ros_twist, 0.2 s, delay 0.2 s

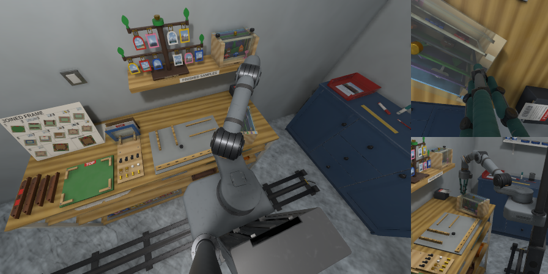R 599 -332 157, 0 0 -100, 58 82 0, 24. Camera 7 144 864, 50 -18 -84, -34 -94 0

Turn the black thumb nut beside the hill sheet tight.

twist: {linear: {x: 0.000, y: 0.000, z: 0.000}, angular: {x: -0.01, y: -0.01, z: 0.00}}
gripper: {position: 0.040}
